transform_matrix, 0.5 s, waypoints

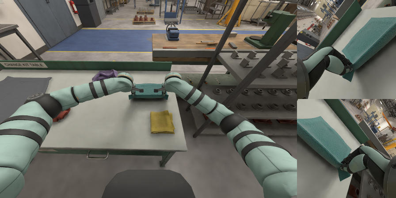R 594 -99 281, 0 0 -100, 100 0 0, 0, tips 13 30 105, 18 42 105, 4 41 105. L 593 99 281, 0 0 -100, -100 0 0, 0, tips 12 -29 104, 18 -40 105, 4 -40 105. Base. Head 0 42. Camera 142 0 751, 65 0 -76, 0 -100 0
right matrix: -0.003 1.000 0.002 0.594 1.000 0.003 0.001 -0.099 0.001 0.002 -1.000 0.281; gripper: 0.000; thumb: 0.013 0.030 0.105; index: 0.018 0.042 0.105; middle: 0.004 0.041 0.105
left matrix: 0.002 -1.000 0.003 0.593 -1.000 -0.002 -0.003 0.099 0.003 -0.003 -1.000 0.281; gripper: 0.000; thumb: 0.012 -0.029 0.104; index: 0.018 -0.040 0.105; middle: 0.004 -0.040 0.105
base: 0.000 0.000 0.000
head: 0.001 0.731

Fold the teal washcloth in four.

right matrix: -0.003 1.000 0.002 0.594 1.000 0.003 0.001 -0.102 0.001 0.002 -1.000 0.280; thumb: 0.018 0.070 0.081; index: 0.015 0.015 0.089; middle: 0.004 0.029 0.097
left matrix: 0.002 -1.000 0.003 0.593 -1.000 -0.002 -0.003 0.096 0.003 -0.003 -1.000 0.281; thumb: 0.018 -0.068 0.082; index: 0.014 -0.014 0.088; middle: 0.005 -0.026 0.096
base: -0.015 0.030 0.000
head: -0.002 0.731
